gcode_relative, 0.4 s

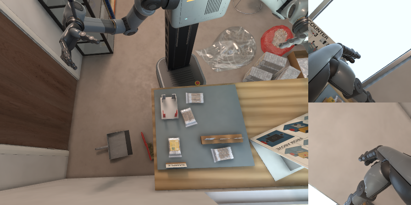R 298 -524 342, 82 56 -6, 57 -82 7, 96, tips 17 -13 122, 29 106 124, 6 107 125, -18 107 121. L 536 131 364, 43 -90 1, -90 -43 -3, 96, tips 17 13 122, 29 -106 123, 6 -107 125, -18 -107 121. Base. Camera 720 -333 786, -35 1 -94, 23 97 -7

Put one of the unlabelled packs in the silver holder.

T1 G91 G1 X-0.4 Y-0.6 Z0.2
T2 G91 G1 X0.6 Y-0.7 Z-0.1
M100 (base) 51.3 -5.3 -12.3
